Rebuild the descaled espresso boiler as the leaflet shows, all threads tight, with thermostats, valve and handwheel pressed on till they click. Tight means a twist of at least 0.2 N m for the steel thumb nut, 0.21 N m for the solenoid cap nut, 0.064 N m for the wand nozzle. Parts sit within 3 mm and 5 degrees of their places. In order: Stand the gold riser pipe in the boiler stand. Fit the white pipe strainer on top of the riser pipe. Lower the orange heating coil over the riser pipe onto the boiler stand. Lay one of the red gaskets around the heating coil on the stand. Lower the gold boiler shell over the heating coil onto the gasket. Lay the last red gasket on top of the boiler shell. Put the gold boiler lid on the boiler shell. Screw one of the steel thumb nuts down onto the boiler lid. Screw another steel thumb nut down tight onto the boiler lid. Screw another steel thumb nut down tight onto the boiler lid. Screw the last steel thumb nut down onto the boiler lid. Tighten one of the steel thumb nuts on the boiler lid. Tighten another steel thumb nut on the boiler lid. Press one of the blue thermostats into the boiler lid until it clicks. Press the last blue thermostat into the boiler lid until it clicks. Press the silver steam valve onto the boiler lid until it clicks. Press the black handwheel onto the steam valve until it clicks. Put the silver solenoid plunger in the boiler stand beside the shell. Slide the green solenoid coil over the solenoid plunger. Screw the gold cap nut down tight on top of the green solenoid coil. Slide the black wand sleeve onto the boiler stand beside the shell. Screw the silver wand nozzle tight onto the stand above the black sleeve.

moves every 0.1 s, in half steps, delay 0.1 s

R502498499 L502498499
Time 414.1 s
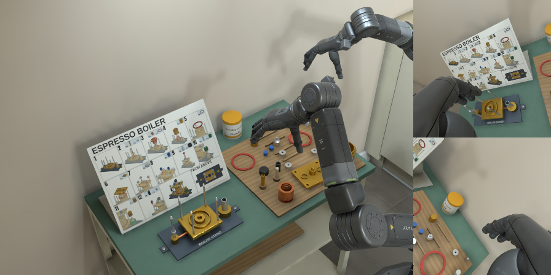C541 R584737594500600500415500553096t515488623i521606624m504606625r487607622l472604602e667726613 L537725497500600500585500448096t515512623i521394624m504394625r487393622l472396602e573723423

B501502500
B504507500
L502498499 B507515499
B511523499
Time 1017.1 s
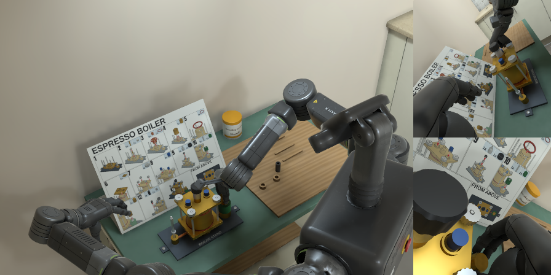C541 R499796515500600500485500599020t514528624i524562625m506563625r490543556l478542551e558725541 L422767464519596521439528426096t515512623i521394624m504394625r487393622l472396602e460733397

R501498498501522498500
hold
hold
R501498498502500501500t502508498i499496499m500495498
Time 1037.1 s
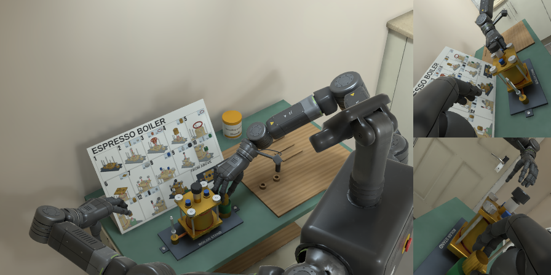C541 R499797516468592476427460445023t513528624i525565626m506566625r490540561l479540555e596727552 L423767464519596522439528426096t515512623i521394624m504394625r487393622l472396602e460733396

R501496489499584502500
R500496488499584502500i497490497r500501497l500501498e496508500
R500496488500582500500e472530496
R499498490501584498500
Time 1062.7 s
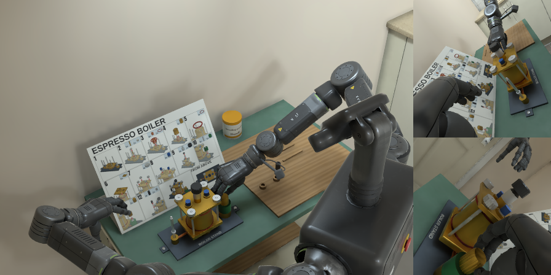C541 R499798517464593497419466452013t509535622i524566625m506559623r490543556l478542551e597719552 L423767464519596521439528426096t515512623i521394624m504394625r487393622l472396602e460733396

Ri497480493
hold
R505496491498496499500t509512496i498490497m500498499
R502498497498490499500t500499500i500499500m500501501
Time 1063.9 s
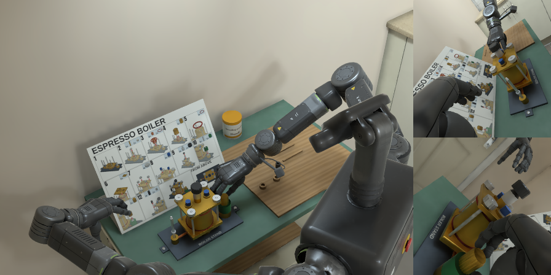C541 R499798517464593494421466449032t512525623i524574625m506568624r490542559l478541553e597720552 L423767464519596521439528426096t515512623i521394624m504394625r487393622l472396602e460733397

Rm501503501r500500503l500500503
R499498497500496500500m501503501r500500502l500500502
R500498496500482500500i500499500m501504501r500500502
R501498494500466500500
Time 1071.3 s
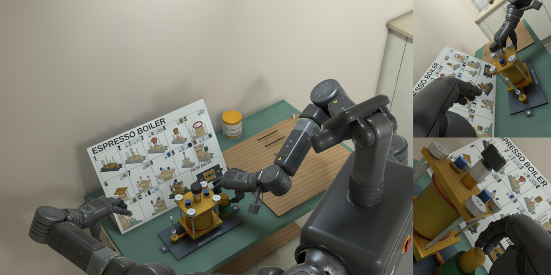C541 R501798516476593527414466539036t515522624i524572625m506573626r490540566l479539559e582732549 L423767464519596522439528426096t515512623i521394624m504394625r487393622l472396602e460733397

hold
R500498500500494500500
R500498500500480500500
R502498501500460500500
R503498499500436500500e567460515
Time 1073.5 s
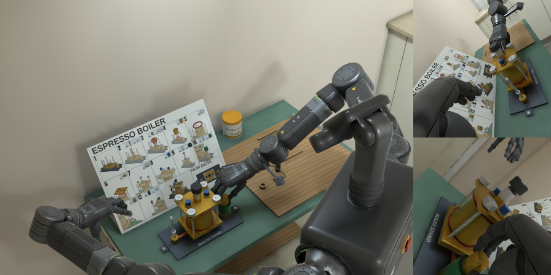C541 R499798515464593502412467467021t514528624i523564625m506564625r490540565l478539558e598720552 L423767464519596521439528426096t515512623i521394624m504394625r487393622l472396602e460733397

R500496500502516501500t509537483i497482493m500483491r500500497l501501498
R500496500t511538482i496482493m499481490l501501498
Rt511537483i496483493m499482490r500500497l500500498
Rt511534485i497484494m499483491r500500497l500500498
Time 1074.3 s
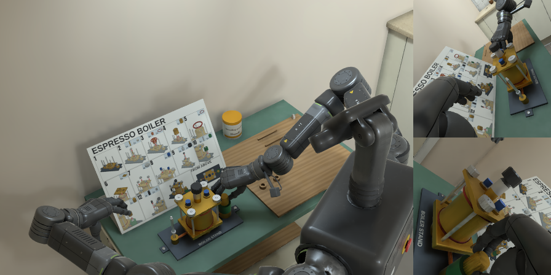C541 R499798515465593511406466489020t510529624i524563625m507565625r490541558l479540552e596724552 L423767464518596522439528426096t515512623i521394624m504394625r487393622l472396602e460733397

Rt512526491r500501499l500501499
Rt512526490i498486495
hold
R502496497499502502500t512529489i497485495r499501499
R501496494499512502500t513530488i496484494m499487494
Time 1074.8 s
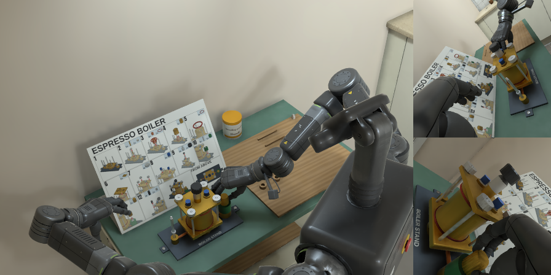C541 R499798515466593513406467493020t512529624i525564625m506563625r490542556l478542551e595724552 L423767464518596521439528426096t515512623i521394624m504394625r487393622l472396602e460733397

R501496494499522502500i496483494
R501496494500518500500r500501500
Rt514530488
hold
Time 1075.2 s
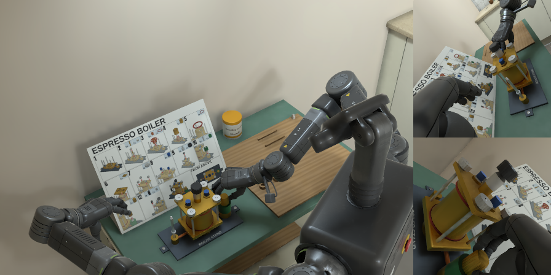C541 R499798515467593516406467502019t511530624i524564625m506563625r490543556l478542551e594726552 L423767464519596521439528426096t515512623i521394624m504394625r487393622l472396602e460733397

hold
R501496494499512502500
R501496494499520502500t516529488e477508496
R501496494499516502500
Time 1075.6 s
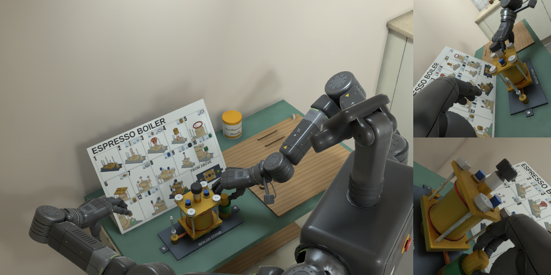C541 R499798515468593518406466507019t510530624i524564625m506563625r490543556l478542551e593727552 L423767464518596521439528426096t515512623i521394624m504394625r487393622l472396602e460733396

R501496494500508500500
hold
Rt518529488
hold
Rt510515496i498491497m500494497
R501494494499500502500t499500500i500499500m500499500
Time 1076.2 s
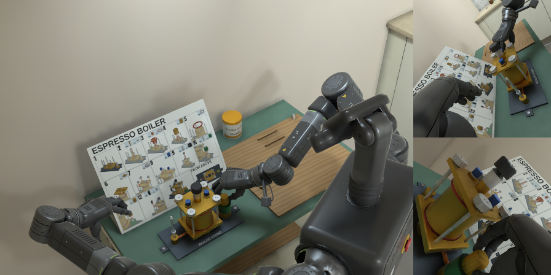C541 R499798515469593520406467511019t511530623i524564625m506563625r490543556l478542551e590727551 L423767464518596521439528426096t515512623i521394624m504394625r487393622l472396602e460733396

R501496494497492501500t500499500i500501500m500501500
R502496497497476501500t501499500i500502500m500501500
R503496499500460500500t502499500i500503500m500502500
R503496502502448501500t502498500i500503500m500502500
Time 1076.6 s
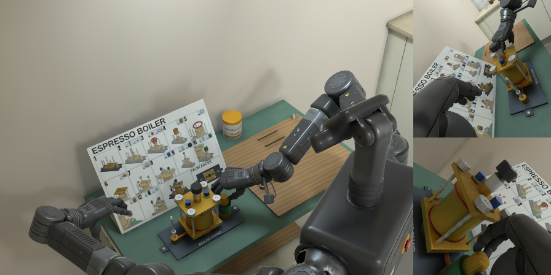C541 R499798515467593515406466501024t509527624i524566625m506565625r490543556l478542551e593726552 L423767464519596522439528426096t515512623i521394624m504394625r487393622l472396602e460733396

R503498502500454500500t504494500i500505500m500507499r500498503l501498502
Rt505494500m500507499r500497504l501497503
R501498498500492500500t504497500m500505500r500498506l500498505
R501498498m500501501
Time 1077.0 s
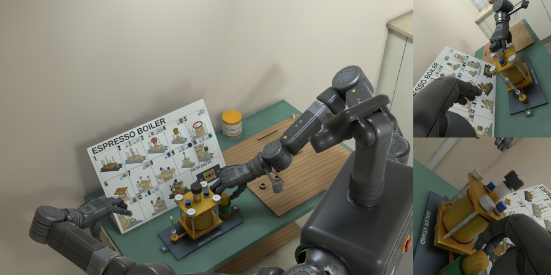C541 R499798515464593507409466477036t514521624i524571626m506572625r490540559l479539554e598722552 L423767464518596522439528426096t515512623i521394624m504394625r487393622l472396602e460733397

R501498498500500500500m501500501l500500502
Rt501503501i500496500m501498500r500500504l501500504
R500498500500498500500t500508501i500494500m500492500
Rt500511501m500489500
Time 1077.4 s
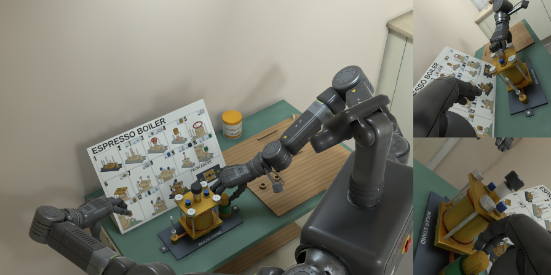C541 R499798515464593506409466477033t515523624i524569626m507571625r490540564l479539558e598722552 L423767464518596522439528426096t515512623i521394624m504394625r487393622l472396602e460733397

Rt500505500i499494500m500495500
R500498500500502500500i499498499
R500498500500508500500t502519494i498491497m499492496r500500499l500500499
R501498498500516500500t504535486i498484494m499484492r500500497l500500497e491502500
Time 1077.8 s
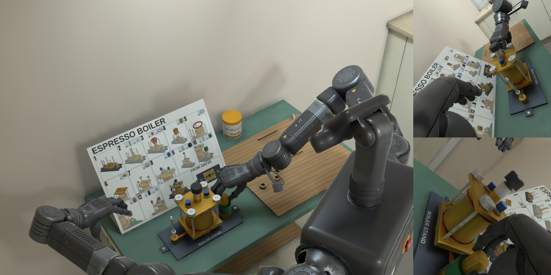C541 R499798515464593506409467477025t515526625i524566626m506565626r490540566l479539560e598722552 L423767464518596522439528426096t515512623i521394624m504394625r487393622l472396602e460733397

R500498496500536500500l501500497
R499496493499550502500i497482494m500484493r500500497
R498496495501538503500t506536484i496481493m500483492r500500497l501501497
R499496497502518501500t509538482i496480493m499481491
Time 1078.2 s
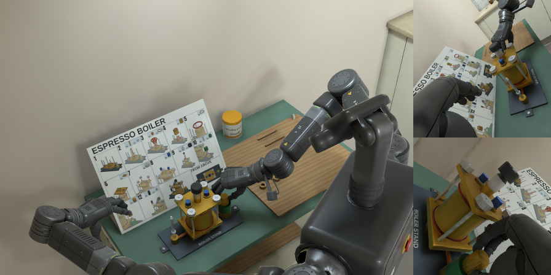C541 R499798515467593515406467501020t511529624i524564625m507564625r490540562l479539557e595725552 L423767464518596521439528426096t515512623i521394624m504394625r487393622l472396602e460733397

Rt511539481r500500497l500500498
Rt512536483i497482493m498482491r500501497l500500498
Rt512533486i497483494m499483492l500500498
R499494497499506502500t512529489i497485495m500485494r500501498l500501498
R499494497499518502500t512527489i497486495m500487494r500501498
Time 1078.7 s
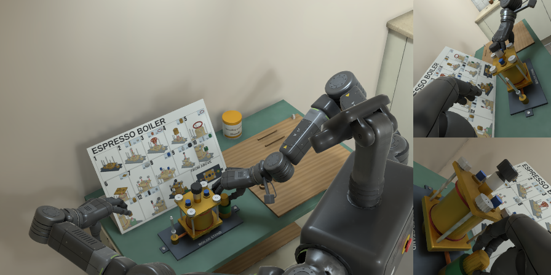C541 R499798515468593516406467504019t510530624i525563625m505564625r490541558l479540553e593727552 L423767464518596522439528426096t515512623i521394624m504394625r487393622l472396602e460733397

R499496497500520500500t512525491i497487496m500488495l500501499
R499496497502512501500t512523492i497489496m499489495r499501499l500501499
Rt513523492r499501499
R502496497499502502500m499490495l500501499
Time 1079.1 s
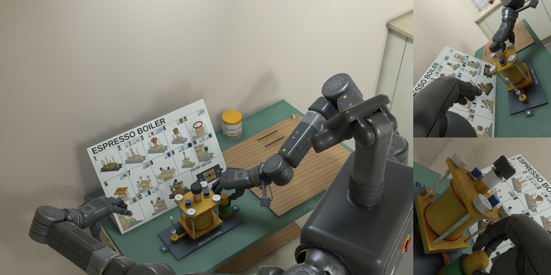C541 R499798515470593520407467513019t510529624i525563625m506563625r490542557l478541552e590728551 L423767464519596522439528426096t515512623i521394624m504394625r487393622l472396602e460733397

Rt514524491r500501499
R500496496499504502500t514528490i497486496m500488495
R500494496500514500500t515529489i496485495m500487494e479500497
R500494496500522500500t515531487i496484494m500486493
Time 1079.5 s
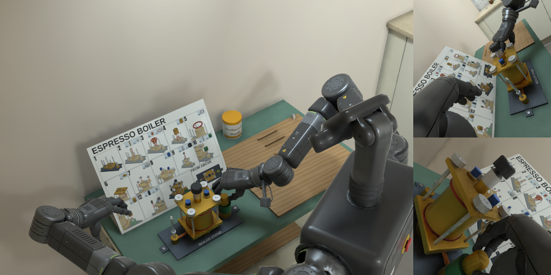C541 R499798515469593520407466514019t510529624i525564625m506563625r490543556l478542551e590729551 L423767464518596521439528426096t515512623i521394624m504394625r487393622l472396602e460733397

R500496496500518500500t516530488
Ri497484494
Rt517530488i497485495
hold
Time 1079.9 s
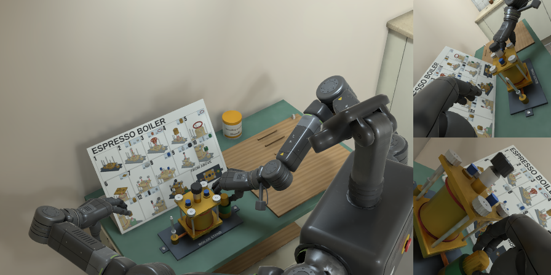C541 R499798515472593523409467523020t510529624i524563625m507564625r490543556l478542551e587729551 L423767464519596522439528426096t515512623i521394624m504394625r487393622l472396602e460733397

hold
R499496497501514503500t514529489
R499496497501524503500
R499496497501520503500
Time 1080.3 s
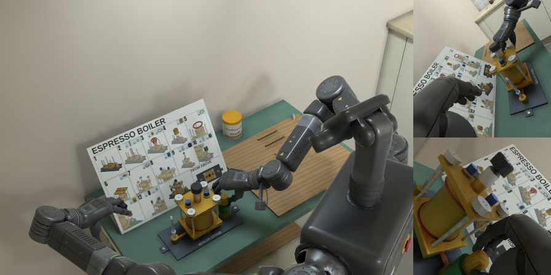C541 R499798515473593523409467526021t514529624i525564625m507564625r490543556l478542551e586730550 L423767464518596521439528426096t515512623i521394624m504394625r487393622l472396602e460733397

Ri497486495m498485493
hold
hold
R500496500499498502500t508515496i498493498m500492497
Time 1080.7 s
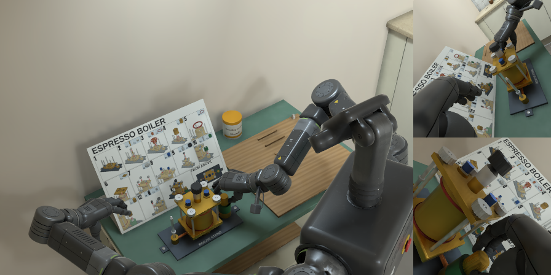C541 R499798514474593526412467533021t513529624i525563625m505565625r490543556l478542551e583732549 L423767464519596522439528426096t515512623i521394624m504394625r487393622l472396602e460733397

R500496500499492502500t500499500i499500500m501500500
Rt500499500i500501500m501502500
R501498498502498501500t500499500i500502500m501502500
Rt501499500i500502500m501503500
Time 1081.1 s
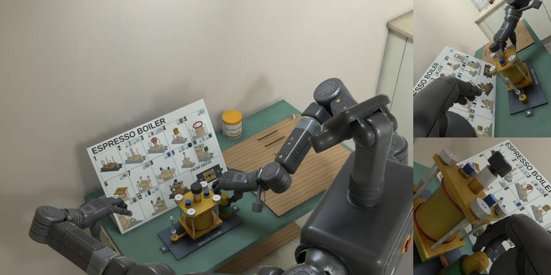C541 R499798515473593524410467529024t513526625i525565625m506565626r490543556l478542551e585731550 L423767464519596522439528426096t515512623i521394624m504394625r487393622l472396602e460733397

Rt501499500i500503500m501503500
R503498499t502494500i499507500m500506500r500499504l500499503
Rt502494500
Rt502496500r500498507l501498506
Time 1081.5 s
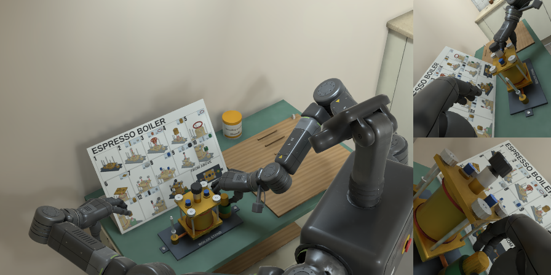C541 R499798514473593525410466529031t513524625i525568625m507570626r490543556l478542551e584731550 L423767464519596522439528426096t515512623i521394624m504394625r487393622l472396602e460733397

Rt501500500l500499503
R502494501t500506500i500496500m500496500r500499506l501499505
R503478502t501510498i499496499m500495498r500500503
R511464509499500497500t500502500i500499500m500498500r500500502l501499503e516468509
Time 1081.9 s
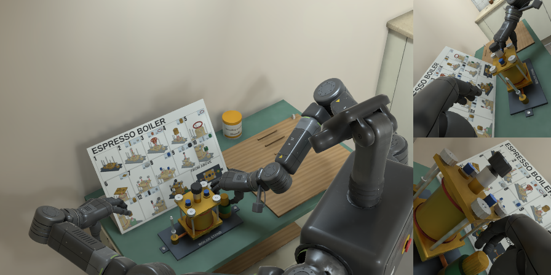C541 R499798515473593525410466529036t515521625i524572625m506572626r490540564l478540557e585731550 L423767464519596522439528426096t515512623i521394624m504394625r487393622l472396602e460733397

R532458529499502493500t500505499i500498500m500497499
R552464550500504488500t501515496i499492499m500492498r500500498l500500498
R567486564499504486500t502526491i498486496m499487495r500500497l501500497
R573506569497504485500t500495501i500502500m500502501r500500501l500500501e593474502
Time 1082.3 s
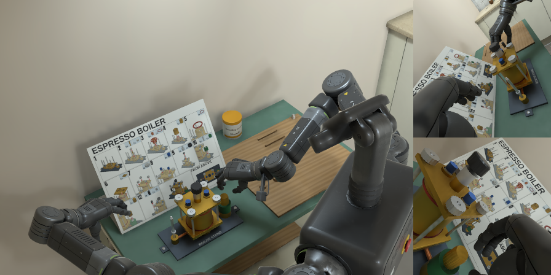C541 R505791520478594525409470531021t515531623i524567625m506566624r490540565l479539559e593724552 L422767464519596522439528426096t515512623i521394624m504394625r487393622l472396602e460733397

R575520575498506483500i501507502r500500502l500500502e587480497
R575522575498506483500e586486491
R574524572500504484500e583490487
R574522572500504484500m500501500
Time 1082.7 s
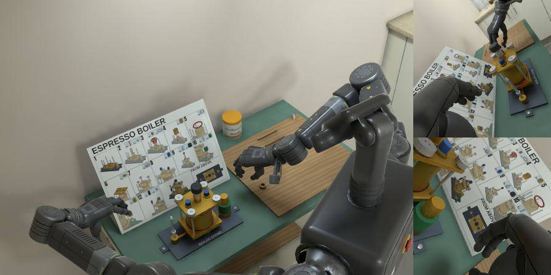C541 R521794536490597524408482534025t515528624i524568625m506567625r490540566l479539559e612720552 L423767464519596522439528426096t515512623i521394624m504394625r487393622l472396602e460733397

R576522573501506482500
R573524569501506482500
R568522566500506484500
R559518559499504486500
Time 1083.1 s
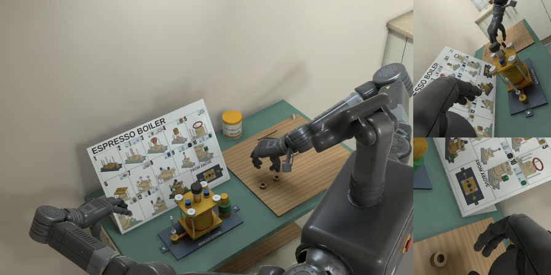C541 R536799551502597524408493537028t515526624i524568626m506568625r490540566l479539560e627719548 L423767464518596522439528426096t515512623i521394624m504394625r487393622l472396602e460733397

R543512543500502491500
R527506525501502494500
R515502511
hold
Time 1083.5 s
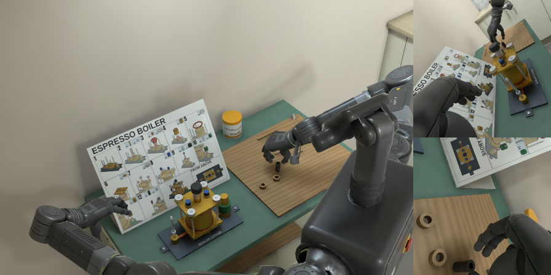C541 R546802560510597524408500539028t515525624i524568626m506568625r490540566l479539560e634719545 L423767464518596521439528426096t515512623i521394624m504394625r487393622l472396602e460733397

hold
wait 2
R500496496
R499496495
hold
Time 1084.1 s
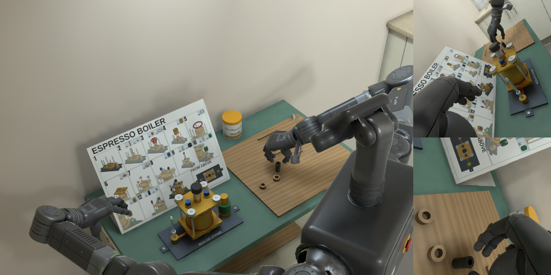C541 R547803561510597524408500540028t515525624i524568626m506568625r490540566l479539560e634719545 L423767464518596521439528426096t515512623i521394624m504394625r487393622l472396602e460733397

hold
hold
R502510497
R502522497
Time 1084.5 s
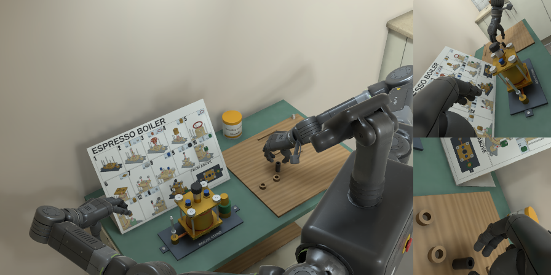C541 R546802561510597524408500540028t515525624i524568626m506568625r490540566l479539560e634719545 L423767464518596521439528426096t515512623i521394624m504394625r487393622l472396602e460733397

R501528498
R501526498
R502514497
R502504497
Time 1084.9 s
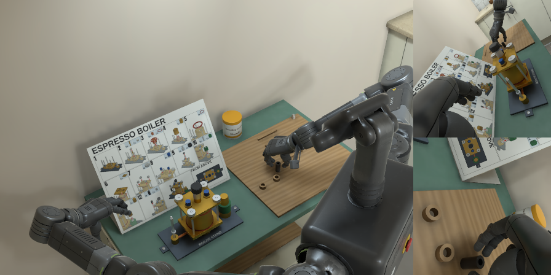C541 R547808560510597524408500540028t515525624i524568626m506568625r490540566l479539560e632720546 L423767464518596521439528426096t515512623i521394624m504394625r487393622l472396602e460733397

hold
hold
Rt500504500i500494500m500495500
hold
Rt500504500i500494499m500495500
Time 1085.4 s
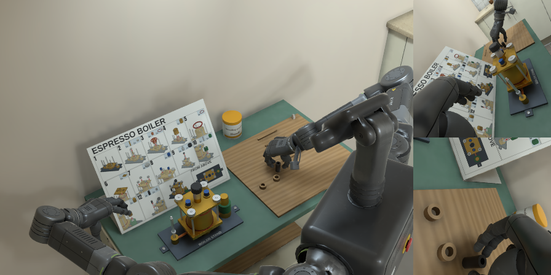C541 R547809560510597524408500540024t515527624i524565626m506566625r490540566l479539560e631720546 L423767464518596521439528426096t515512623i521394624m504394625r487393622l472396602e460733397

Rt500503500i500494499m500495500
Rt500503500i500495500m500495500
Rt499503500m500495500
Rt499503500i500496500m500495500
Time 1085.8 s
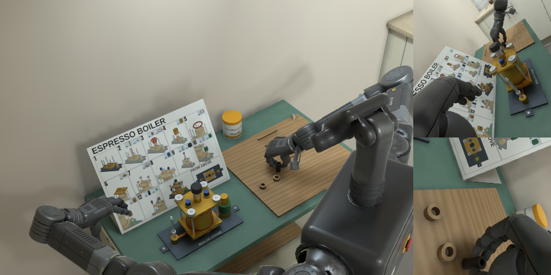C541 R547809560510597524408500540014t516531624i524559625m506560625r490540566l479539560e631720546 L423767464518596521439528426096t515512623i521394624m504394625r487393622l472396602e460733397

Rt500499500i500495500m500500499
Ri500494500m500501500
Rt501505499i499499499m500497499
Rt501509498m500496499r500500497l500500498
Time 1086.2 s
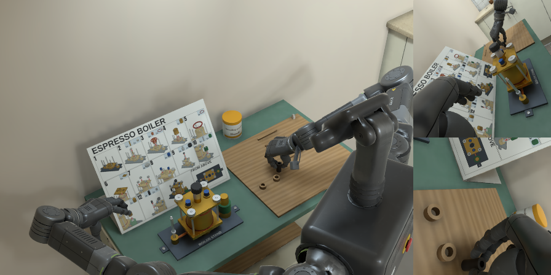C541 R547809560510597524408500540013t515529625i524555626m506559625r490540566l479539560e631720546 L423767464518596521439528426096t515512623i521394624m504394625r487393622l472396602e460733397

Rt501508499
R501490498i500498499r500500497l501500497
R501478498t500505499r500500497
R501468498t500506498l501501498
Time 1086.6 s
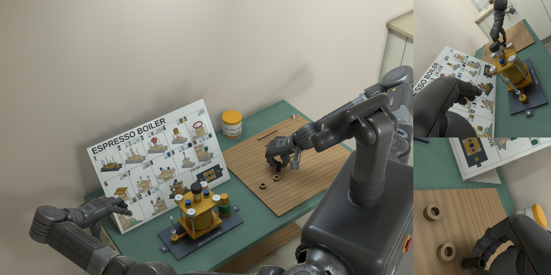C541 R547808560510597524408500540011t515532625i524557625m506558625r490540563l479539557e632720546 L423767464518596521439528426096t515512623i521394624m504394625r487393622l472396602e460733397

R499466497r500501498l500501498
R499474497
Rm500496499r500501499
Rr500501499l500500499
